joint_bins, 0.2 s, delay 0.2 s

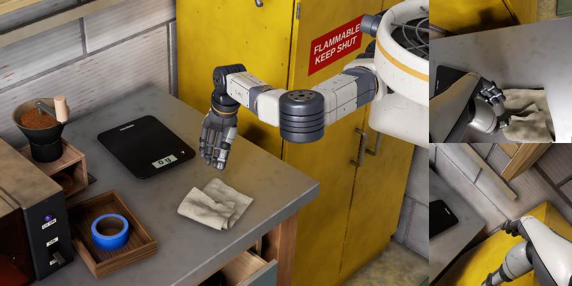R joints 123 2 -86 75 -95 93 -108, 462 80 357, 0 0 -100, 100 0 0, 96, tips 15 -12 123, 21 106 124, 4 106 125, -13 107 122, -28 104 102. L joints -20 98 9 120 87 -67 -29, 328 350 85, -13 51 -85, -47 73 50, 24, tips 15 -27 124, 21 -67 126, 4 -66 125, -13 -66 122, -28 -69 109. Torso joints 633. Camera -358 1417 1081, 44 -67 -59, -83 -56 1

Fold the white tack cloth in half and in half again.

128 128 128 128 128 128 128 255 128 128 128 128 128 128 128 128 128 128 128 128 128 128 128 115 97 162 120 120 117 125 64 128 128 128 128 128 128 128 128 128 128 128 128 128 128 128 127
